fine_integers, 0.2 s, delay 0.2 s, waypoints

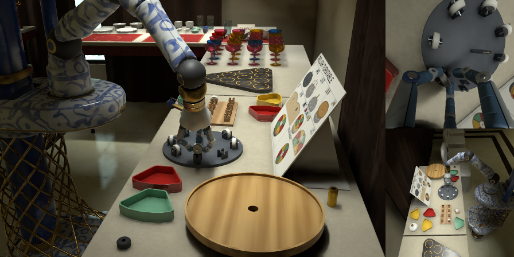R 530 -181 58, 0 33 -94, 87 47 16, 27, tips 0 -24 146, 14 8 143, -21 13 146. Base. Camera 715 -1252 574, -17 90 -39, 98 17 -2
52997,-18076,5756,-14680,-25465,-4310,2749,0,-2396,14610,1432,786,14325,-2105,1338,14647,0,0,0

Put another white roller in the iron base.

52906,-18066,4662,-14789,-25340,-4472,1251,0,-1721,14358,1570,875,14359,-1503,418,14315,49,14,5
